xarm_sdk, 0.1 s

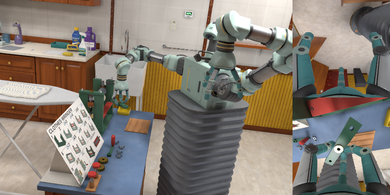R 395 -341 192, 0 1 -100, -93 -36 0, 19, tips 0 -26 146, 7 12 141, -6 12 141. L 271 408 528, 0 0 -100, 0 -100 0, 142, tips 0 82 147, 71 -41 147, -71 -41 147. Base. Camera 898 1199 840, -38 -86 -35, -92 37 9
right.set_servo_cartesian([395.4, -340.9, 192.4, -180.0, 0.5, -69.1])
right.set_gripper_position(116)
right.move_thumb(0.0, -26.3, 146.0)
right.move_index(6.8, 11.6, 141.0)
right.move_middle(-6.3, 11.7, 140.9)
left.set_servo_cartesian([270.8, 408.0, 528.2, 179.9, 0.1, 0.0])
left.set_gripper_position(850)
left.move_thumb(0.0, 82.0, 146.6)
left.move_index(71.1, -41.0, 146.5)
left.move_middle(-71.1, -41.0, 146.5)
base.move(0.0, 0.0, 0.0)

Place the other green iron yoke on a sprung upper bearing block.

right.set_servo_cartesian([409.0, -412.4, 236.0, -180.1, 0.0, -57.1])
right.set_gripper_position(26)
right.move_thumb(0.0, -1.7, 134.5)
right.move_index(-4.3, -2.7, 131.6)
right.move_middle(4.6, -2.7, 131.6)
left.set_servo_cartesian([270.8, 408.1, 528.2, 179.9, 0.1, 0.0])
base.move(0.0, -0.1, 0.0)
